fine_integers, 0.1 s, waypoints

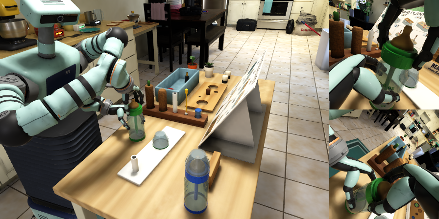R 537 -103 931, 0 -1 -100, 12 99 -1, 52, tips 13 6 105, 18 70 105, 3 71 105. L 536 -103 862, 73 -45 -51, -52 -85 0, 53, tips 13 -8 104, 18 -73 105, 2 -74 105. Base. Camera 875 -727 1331, -29 81 -51, 95 31 -4
53680,-10306,93111,1889,31322,-204,5202,1314,601,10454,1820,7024,10535,327,7103,10478,53559,-10317,86216,24192,-6824,13845,5310,1261,-761,10449,1818,-7304,10528,238,-7357,10494,0,0,0

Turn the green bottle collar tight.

53710,-10215,93062,5521,30918,-170,3740,1420,2560,10258,1716,5817,10433,341,6504,10470,53549,-10327,86179,24204,-6828,13847,3826,1719,-5455,8680,1734,-4007,9822,234,-5557,10032,-26,-55,0
